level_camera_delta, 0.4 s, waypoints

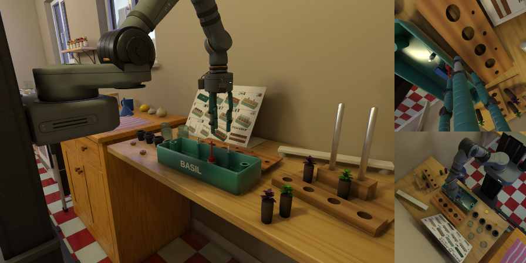R 76 228 822, 1 100 3, 69 -3 72, 53. Base. Camera 370, -1 28 96, 100 2 0

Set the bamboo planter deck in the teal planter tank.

R528556533498502500531 B500500500
